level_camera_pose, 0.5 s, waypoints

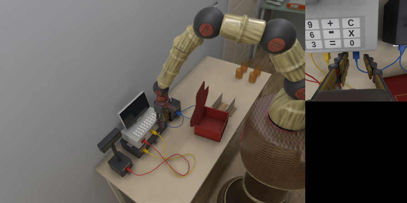R -65 1006 854, -4 100 3, 62 0 79, 40. Base. Camera 1954, -9 69 72, 99 13 0
R484751464496600503562500579040 B500500500

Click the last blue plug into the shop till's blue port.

R500725448491599504558502581040
